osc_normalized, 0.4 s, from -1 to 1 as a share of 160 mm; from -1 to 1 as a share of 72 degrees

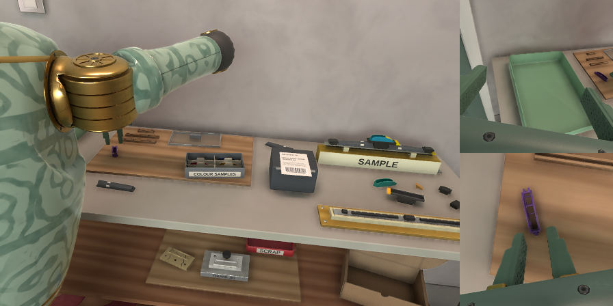R 475 -142 71, 33 7 -94, 22 -98 1, 25. L 387 338 334, 77 -48 -41, -55 -83 -6, 110. Base. Camera -412 -395 522, 87 -9 -49, -8 -100 4

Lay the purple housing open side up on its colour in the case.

[0.012, 0.013, -0.017, -0.002, 0.001, 0.006, 0.55, 0.000, 0.000, 0.000, 0.000, 0.000, 0.000, -1.00, 0.000, 0.000, 0.000]
